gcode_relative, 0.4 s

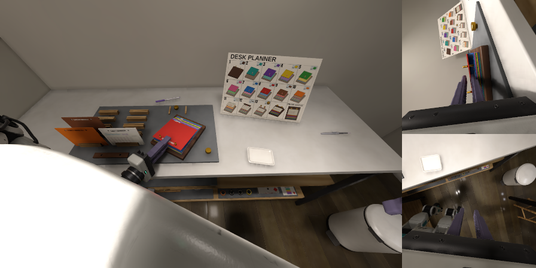R 350 -320 1031, 0 0 -100, 0 -100 0, 30. L 391 297 869, 99 -8 -10, -10 1 -100, 13. Base. Head 24 52. Camera 139 31 1342, 57 25 -78, 41 -91 0

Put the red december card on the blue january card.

T2 G91 G1 X-33.9 Y11.8 Z22.0 A-4.1 B-1.5 C3.2 S13.3
